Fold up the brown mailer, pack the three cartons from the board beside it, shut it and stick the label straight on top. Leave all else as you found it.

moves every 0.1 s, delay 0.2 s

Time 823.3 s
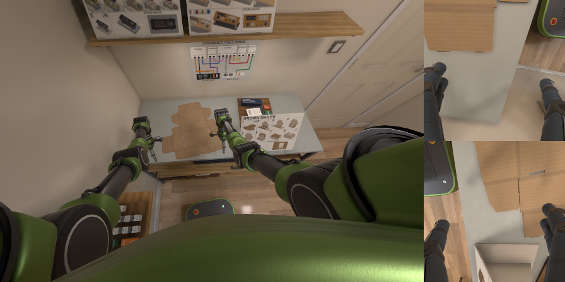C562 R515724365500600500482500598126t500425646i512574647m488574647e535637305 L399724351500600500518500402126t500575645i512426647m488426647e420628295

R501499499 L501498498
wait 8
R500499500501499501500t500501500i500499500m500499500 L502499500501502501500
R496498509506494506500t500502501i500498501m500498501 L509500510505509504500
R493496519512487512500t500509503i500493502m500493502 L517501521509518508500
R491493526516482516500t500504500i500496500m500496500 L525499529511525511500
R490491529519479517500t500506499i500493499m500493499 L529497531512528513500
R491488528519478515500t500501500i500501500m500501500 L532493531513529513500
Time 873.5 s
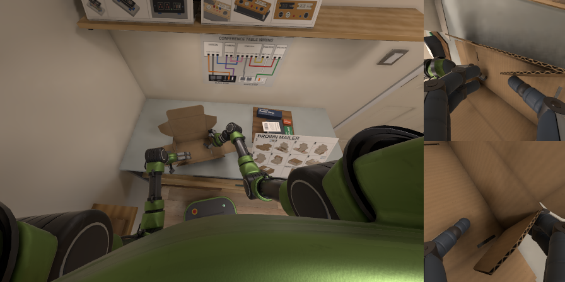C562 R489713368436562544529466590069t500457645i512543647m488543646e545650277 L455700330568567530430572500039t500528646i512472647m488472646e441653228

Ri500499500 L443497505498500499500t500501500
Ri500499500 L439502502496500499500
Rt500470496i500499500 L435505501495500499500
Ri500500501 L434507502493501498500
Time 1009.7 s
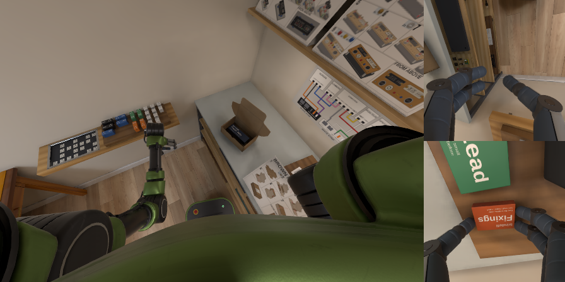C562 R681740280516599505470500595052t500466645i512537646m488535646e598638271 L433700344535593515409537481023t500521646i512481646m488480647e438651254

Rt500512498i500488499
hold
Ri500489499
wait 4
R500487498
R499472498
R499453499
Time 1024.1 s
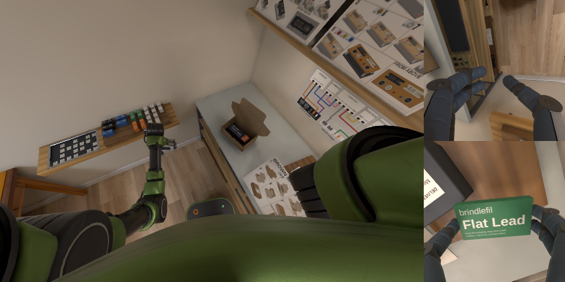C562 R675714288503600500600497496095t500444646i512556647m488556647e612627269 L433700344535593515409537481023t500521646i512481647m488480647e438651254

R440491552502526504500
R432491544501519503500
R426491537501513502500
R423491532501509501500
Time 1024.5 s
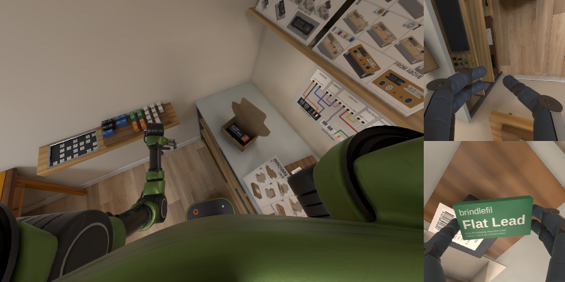C562 R659710309501600499589498455095t500444646i512556647m488556647e591641271 L433700344535593515409537481023t500521646i512481647m488480647e438651254

R422492531501507500500
R422494531501506500500
R423495532501505500500
R424497533501505501500
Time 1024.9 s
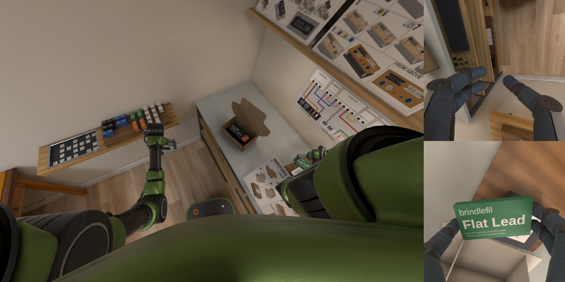C562 R637707320501600499584499446095t500444646i512556647m488556647e576648269 L433700344535593515409537481023t500521646i512481647m488480647e438651254

R425498535501505501500
R425500537501505501500
R426501539501505500500
R427502540501505500500
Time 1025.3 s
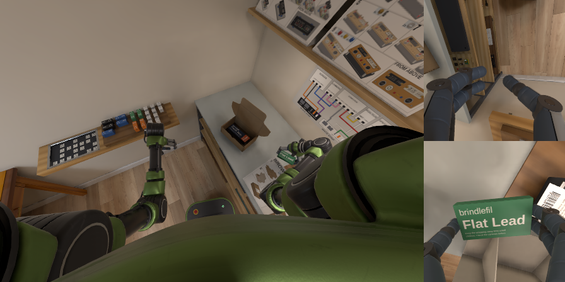C562 R612706331501600499580499441095t500444646i512556647m488556647e561652265 L434700344535593515409537481023t500521646i512481646m488480647e438651254

R429503542501505500500
R430504544501505501500
R432506547501505501500
R434508549501505500500
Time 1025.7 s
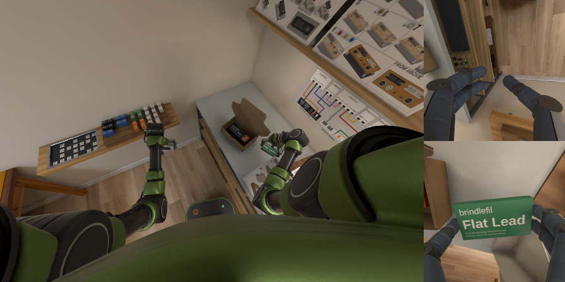C562 R585707347501600499576498435095t500444646i512556647m488556647e553653262 L434700344535593515409537481023t500521646i512481647m488480647e439651254

R436509552501505500500
R439510555501506500500
R443512559501506500500
R447514562501506500500
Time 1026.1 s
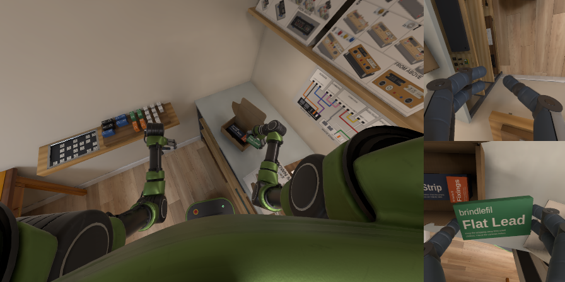C562 R566709361501600499573498432095t500444646i512556647m488556647e553652267 L434700344535593515409537481023t500521646i512481647m488480647e438651254

R453516566501506500500
R459517566501506500500
R473513550
R486506528
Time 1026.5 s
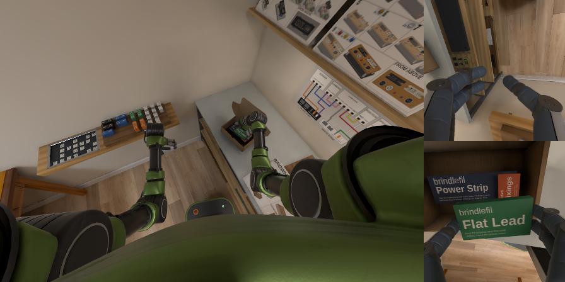C562 R547715384501600498567498426095t500444646i512556647m488556647e551646289 L434700344535593515409537481023t500521646i512481647m488480647e439651254

R496501510501501500500
hold
hold
hold
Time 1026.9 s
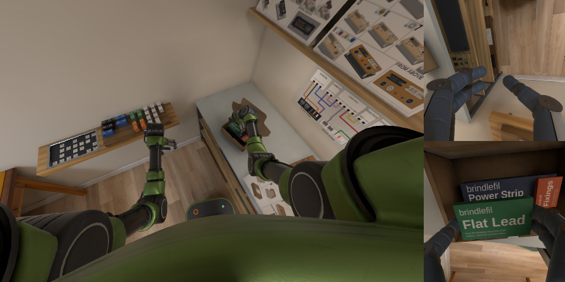C562 R541718394501600498565498424095t500444646i512556647m488556647e550643296 L434700344535593515409537481023t500521646i512481647m488480647e439651253

hold
hold
R501500500
R501500500
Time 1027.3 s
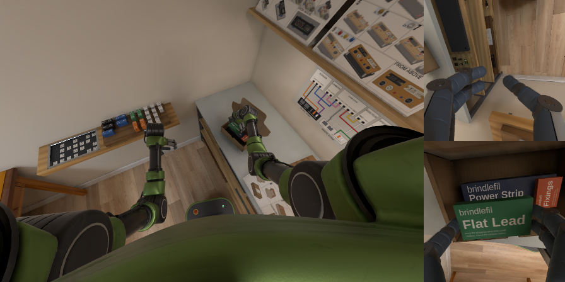C562 R541718394501600499565498424095t500444646i512556647m488556647e550643297 L434700344535592515409537481023t500521646i512481647m488480647e439651253

hold
hold
hold
R503512501
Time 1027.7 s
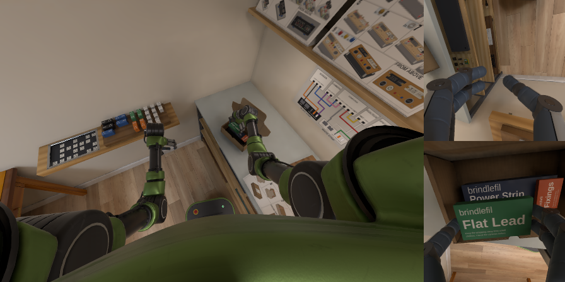C562 R542718394501600499565498424095t500444646i512556647m488556647e550643297 L434700344535592515409537481023t500521646i512481647m488480647e439651253

R505524502
R506531502
R504529501
R502523499
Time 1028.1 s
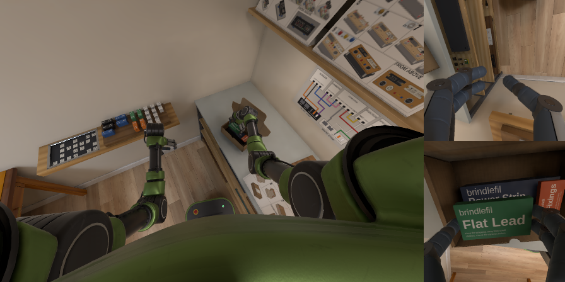C562 R542721395501600499565498424095t500444646i512556647m488556647e551642299 L434700344535592515409537481023t500521646i512481647m488480647e439651253

R500516499t500510500i500491501m500491501
R500509498t500503500i500497500m500497500
Rt500499500i500501500m500501500
Rt500498500i500502500m500502500
